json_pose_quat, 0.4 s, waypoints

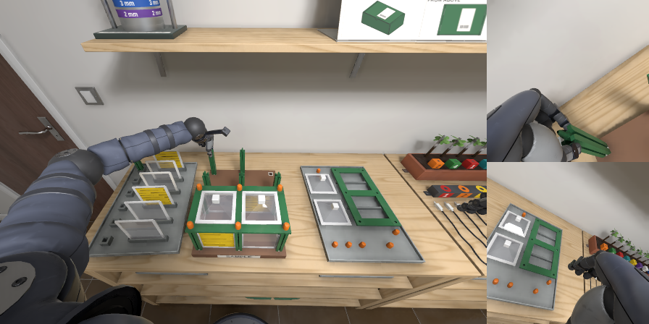R 421 -370 350, 0 0 -100, 100 0 0, 96, tips 15 -12 123, 21 106 124, 4 106 125, -13 107 122, -28 104 102. L 660 352 166, 0 -1 -100, -95 -31 0, 7, tips 15 -31 124, 15 -61 125, 7 -45 63, -11 -42 56, -22 -42 51. Base. Head 18 44. Camera 128 25 693, 68 22 -70, 31 -95 0
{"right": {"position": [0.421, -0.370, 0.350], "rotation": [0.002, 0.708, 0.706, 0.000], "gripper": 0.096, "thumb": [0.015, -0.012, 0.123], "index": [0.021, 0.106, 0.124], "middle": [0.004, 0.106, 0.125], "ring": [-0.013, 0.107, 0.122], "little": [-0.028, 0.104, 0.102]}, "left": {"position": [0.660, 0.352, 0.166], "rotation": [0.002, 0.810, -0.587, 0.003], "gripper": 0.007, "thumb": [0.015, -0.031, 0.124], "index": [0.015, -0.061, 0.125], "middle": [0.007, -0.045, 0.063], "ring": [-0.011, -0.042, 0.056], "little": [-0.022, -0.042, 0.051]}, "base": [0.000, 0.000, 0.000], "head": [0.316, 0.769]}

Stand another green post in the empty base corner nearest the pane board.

{"left": {"position": [0.660, 0.352, 0.165], "thumb": [0.015, -0.030, 0.124], "index": [0.015, -0.063, 0.125], "ring": [-0.011, -0.043, 0.056], "little": [-0.021, -0.041, 0.051]}, "base": [0.000, 0.000, -0.001], "head": [0.314, 0.769]}
